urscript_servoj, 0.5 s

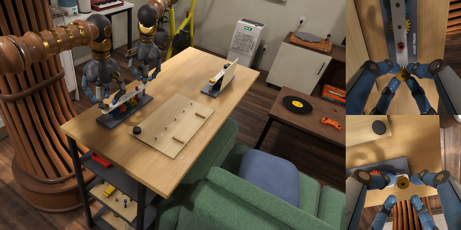R joints 41 90 -92 129 89 -88 -120, 505 -91 128, 0 0 -100, -88 -47 0, 49, tips 0 -35 179, 34 0 179, 0 34 179, -34 0 179. L joints 50 92 -94 128 89 -86 115, 525 159 116, -1 0 -100, -81 -59 1, 24, tips 0 22 179, 22 0 179, 0 -22 179, -22 0 179. Torso joints 327. Camera 1039 -658 703, -30 71 -64, 88 47 11
servoj([0.7130, 1.5780, -1.6061, 2.2545, 1.5488, -1.5393, -2.0902]) # right
rq_move(191) # right
set_thumb([0.000, -0.035, 0.179]) # right
set_index([0.034, 0.000, 0.179]) # right
set_middle([0.000, 0.034, 0.179]) # right
set_ring([-0.034, 0.000, 0.179]) # right
servoj([0.8658, 1.5991, -1.6481, 2.2388, 1.5538, -1.4923, 2.0023]) # left
rq_move(223) # left
set_thumb([0.000, 0.022, 0.179]) # left
set_index([0.022, 0.000, 0.179]) # left
set_middle([0.000, -0.022, 0.179]) # left
set_ring([-0.022, 0.000, 0.179]) # left
set_torso([0.327])

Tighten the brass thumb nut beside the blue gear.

servoj([0.7132, 1.5592, -1.6334, 2.2514, 1.5173, -1.5299, -2.0922]) # right
servoj([0.8615, 1.5865, -1.6733, 2.2422, 1.5156, -1.4863, 2.0129]) # left
rq_move(243) # left
set_thumb([0.000, 0.013, 0.174]) # left
set_index([0.009, 0.001, 0.173]) # left
set_middle([0.000, -0.011, 0.174]) # left
set_ring([-0.008, 0.000, 0.173]) # left
